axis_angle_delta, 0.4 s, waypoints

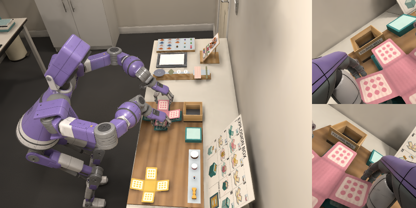R 587 -77 60, 0 5 -100, 99 -14 -1, 61, tips 15 8 124, 24 86 126, 6 83 125, -10 41 63. L 615 101 60, -1 -6 -100, -99 15 0, 62, tips 15 -8 124, 23 -86 125, 6 -85 125, -10 -41 62. Base. Camera 635 -1116 1269, -4 71 -71, 99 -4 -10

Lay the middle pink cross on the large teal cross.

right position: 0.0 0.7 -0.2; rotation: 0.25 -0.92 -0.29 0.8; gripper: 5.6; thumb: 0.0 0.4 0.0; index: 0.0 -0.2 0.0; middle: 0.0 0.0 0.0; ring: 0.0 0.0 -0.1
left position: 0.0 0.9 -0.3; rotation: 0.82 0.07 0.57 0.8; gripper: 5.8; thumb: 0.1 -0.2 0.0; index: 0.0 0.3 0.0; middle: 0.0 0.0 0.0
base: 0.0 0.0 0.0
